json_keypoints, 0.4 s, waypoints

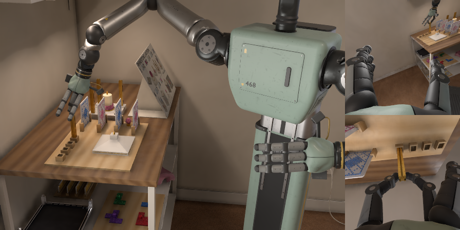R 357 -697 970, 23 -25 -94, 84 54 6, 9, tips 0 -15 144, 23 94 136, 0 12 146, -23 96 135. L 442 143 1118, 34 -92 -17, -90 -27 -35, 126, tips 0 76 145, 23 -74 147, 0 -74 147, -23 -74 147. Base. Camera 1161 422 1536, -73 -56 -40, -62 79 2
{"right": {"points": [328.6, -666.2, 1082.9, 344.5, -704.4, 969.3, 368.7, -688.7, 971.1], "thumb": [0.0, -15.0, 144.0], "index": [23.0, 94.2, 135.9], "middle": [0.0, 11.6, 145.8], "ring": [-23.0, 95.7, 135.0]}, "left": {"points": [400.9, 253.5, 1138.9, 376.0, 123.2, 1092.7, 507.4, 162.0, 1143.6], "thumb": [0.0, 75.8, 144.9], "index": [23.0, -74.1, 146.5], "middle": [0.0, -74.1, 146.5], "ring": [-23.0, -74.1, 146.5]}, "base": [0.0, 0.0, 0.000]}

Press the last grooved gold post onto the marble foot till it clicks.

{"right": {"points": [326.1, -666.5, 1108.3, 345.0, -702.5, 994.9, 361.9, -692.0, 996.2], "thumb": [0.0, 4.9, 135.0], "index": [23.0, 84.0, 142.3], "middle": [0.0, -18.4, 128.8], "ring": [-23.0, 89.7, 139.9]}, "left": {"points": [400.9, 253.6, 1138.7, 376.1, 123.2, 1092.6, 507.4, 162.0, 1143.7]}, "base": [0.1, 0.0, 0.000]}
